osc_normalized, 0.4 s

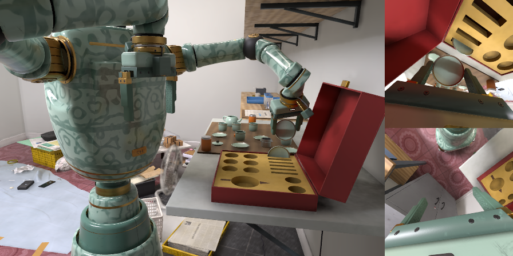R 384 -156 260, 0 0 -100, 0 100 0, 110. L 487 372 141, -23 46 -86, -74 -66 -15, 74. Base. Camera 823 -562 362, -61 76 -23, 78 63 1

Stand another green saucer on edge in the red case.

[0.000, 0.000, 0.000, 0.000, 0.000, 0.000, -1.00, 0.043, -0.256, -0.218, 0.173, 0.368, -0.286, -0.15, 0.000, 0.000, 0.000]
